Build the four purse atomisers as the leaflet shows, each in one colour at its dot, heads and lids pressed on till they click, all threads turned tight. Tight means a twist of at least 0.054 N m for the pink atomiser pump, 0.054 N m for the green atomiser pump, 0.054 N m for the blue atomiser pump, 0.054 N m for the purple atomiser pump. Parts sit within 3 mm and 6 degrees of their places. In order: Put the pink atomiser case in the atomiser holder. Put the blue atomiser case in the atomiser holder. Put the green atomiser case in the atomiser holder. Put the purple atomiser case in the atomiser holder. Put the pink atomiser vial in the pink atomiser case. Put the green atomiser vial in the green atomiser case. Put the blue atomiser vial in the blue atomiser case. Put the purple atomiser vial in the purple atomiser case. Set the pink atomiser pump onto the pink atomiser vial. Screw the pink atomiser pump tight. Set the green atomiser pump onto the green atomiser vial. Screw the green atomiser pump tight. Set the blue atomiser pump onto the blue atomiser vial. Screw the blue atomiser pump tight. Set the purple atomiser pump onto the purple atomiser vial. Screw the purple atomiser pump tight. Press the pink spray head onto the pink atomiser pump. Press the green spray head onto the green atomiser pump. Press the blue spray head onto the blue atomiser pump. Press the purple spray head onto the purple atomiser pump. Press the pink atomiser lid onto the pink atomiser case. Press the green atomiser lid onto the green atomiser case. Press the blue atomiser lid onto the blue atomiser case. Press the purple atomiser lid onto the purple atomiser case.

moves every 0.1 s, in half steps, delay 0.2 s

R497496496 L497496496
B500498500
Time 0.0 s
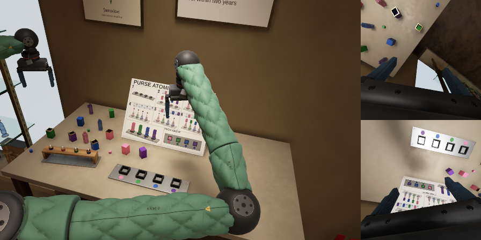C533 R509631462500600500401500484110e542630352 L342637521500600500401500484110e246611442

R499496497 B501493500
B502486500
B502478500
B503472500
B504467500
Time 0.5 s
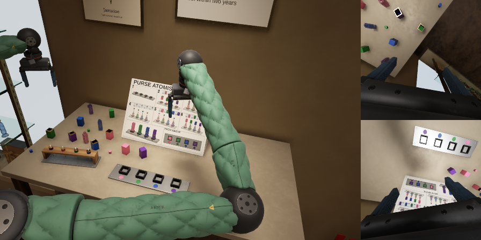C533 R517631464500600500401500484110e547630353 L349637523500600500401500484110e253611444

B504463500
B505459500
B505456500
B505456500
B505455500
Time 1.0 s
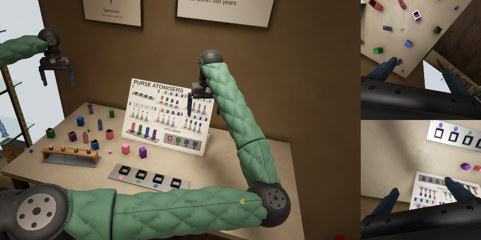C533 R535632469500600500401500484110e567630359 L367637528500600500401500484110e272611449

B505457500
B505460500
B504464500
B503469500
B503475500
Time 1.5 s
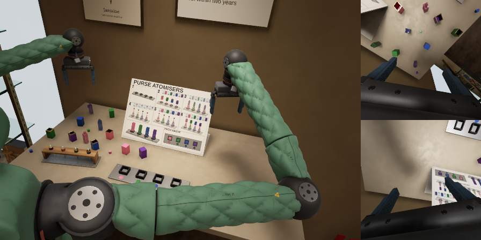C533 R557631475500600500401500484110e590630366 L390637535500600500401500484110e294611455

B502481499
B501489499
hold
hold
hold
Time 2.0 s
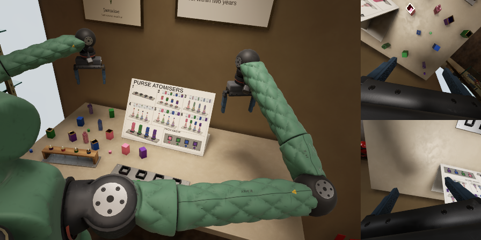C533 R566631477500600500401500484110e598630368 L398637537500600500401500484110e302611458

L501498498
hold
hold
hold
hold
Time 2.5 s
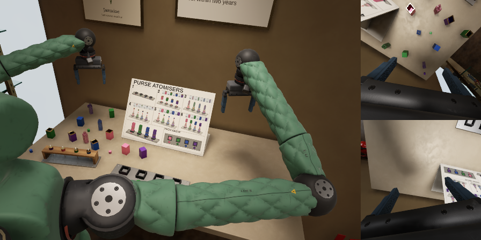C533 R566632477500600500401500484110e598630367 L399637537500600500401500484110e303611458

R495496497500500500460
R479502501500502500460
R460508505498504499460
R433516509496508498465
R411522514496510500500
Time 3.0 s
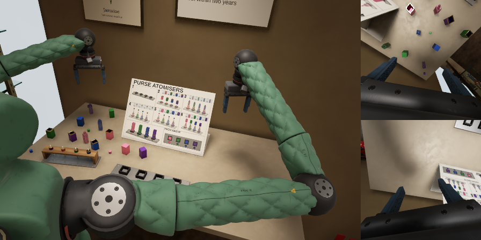C533 R562633478500600499401500486070e598630369 L398637537500600500401500484110e302611458

R403524515496510500500
R397526514496512500500
R399524515496512500500
R399524515496512500500e485456557 Le519504507
R399526515496512500500e481440557
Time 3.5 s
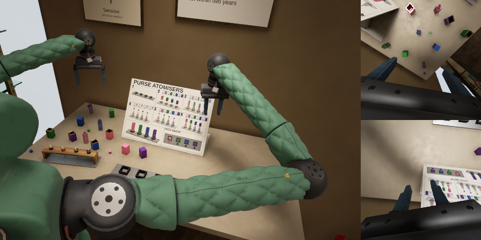C533 R534641483501600494400501497045e595625381 L398637537500600500401500484110e303611458

R383530516495514502500e476426566
R358536521493518501500e464406587
R361536521494516499500
R385530517496512500500e458424575
R402526514496512503500e459436569
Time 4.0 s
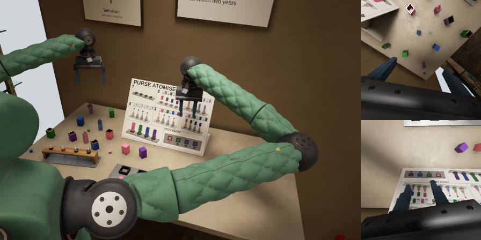C533 R508649487500599490400501507045e589609397 L398638537500600500401500484110e302611458

R402524514496512503500
R399526515496512503500
R395526515496512503500
R394526517495510502500
R396526516495510502500e425448584
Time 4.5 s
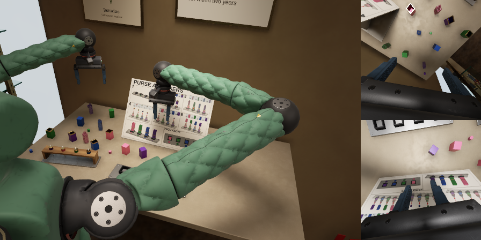C533 R481657492498599486402501519045e576592415 L398637537500600500401500484110e303611458

R396526516496512503500e423452580
R398524517496512503500e421462579 L500496496
R401526516496510504500e408452577
R396528516496510504500
R395526518496512503500
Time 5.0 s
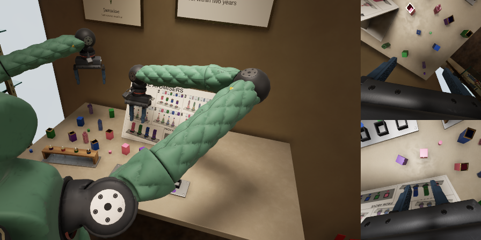C533 R454665497495598481404501529045e555578435 L398637537500600500401500484110e303611458

R401526516496512503500
R411524514498510504500
R426524510498508504500
R440522508499506502500e447520550
R458520504499504502500
